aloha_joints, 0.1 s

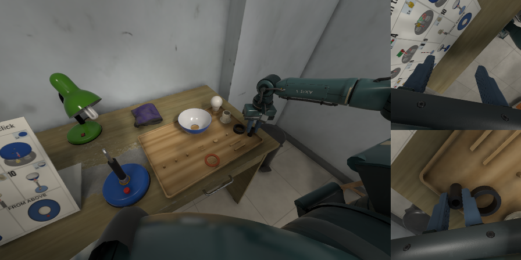R joints 90 71 -107 93 -91 73 44, 443 -430 44, 1 0 -100, 38 92 0, 20. L joints 115 73 -88 108 105 -111 -20, 381 361 300, 1 0 -100, -85 -52 -1, 64. Torso joints 320. Base. Head -22 45. Camera 105 -30 501, 66 -26 -71, -37 -93 0
[2.007, 1.269, -1.542, 1.892, 1.840, -1.939, -0.351, 0.58, 1.574, 1.246, -1.871, 1.618, -1.585, 1.266, 0.765, 0.18, 0.320, 0.000, 0.000, 0.000, -0.380, 0.784]

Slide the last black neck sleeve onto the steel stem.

[2.007, 1.271, -1.542, 1.893, 1.840, -1.939, -0.351, 0.58, 1.599, 1.256, -1.853, 1.635, -1.580, 1.307, 0.769, 0.00, 0.320, 0.000, 0.000, 0.000, -0.379, 0.784]
